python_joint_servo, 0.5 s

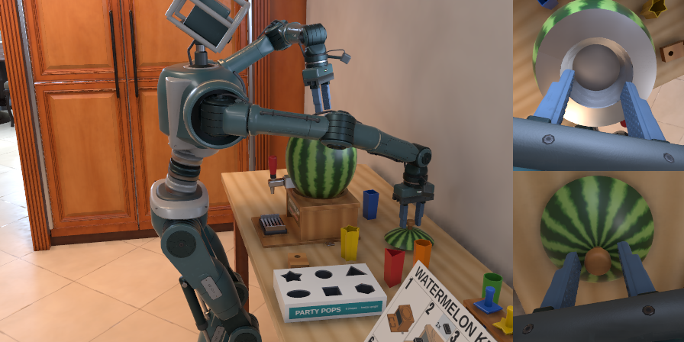R joints 86 22 -117 45 -71 68 -79, 609 -243 63, -1 1 -100, -99 -17 1, 40. L joints 120 3 -88 90 -67 86 -132, 373 -99 389, 14 -12 -98, -65 -76 0, 51. Torso joints 434. Base. Camera -114 -1647 750, 17 93 -33, 98 -18 -1
right.servo_j([1.503, 0.378, -2.040, 0.794, -1.244, 1.189, -1.376])
right.gripper.move(0.040)
left.servo_j([2.102, 0.048, -1.539, 1.563, -1.175, 1.504, -2.306])
left.gripper.move(0.051)
torso.move(0.434)
base.move(0.000, 0.000, 0.000)

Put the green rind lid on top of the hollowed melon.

right.servo_j([1.502, 0.378, -2.040, 0.794, -1.245, 1.188, -1.376])
right.gripper.move(0.035)
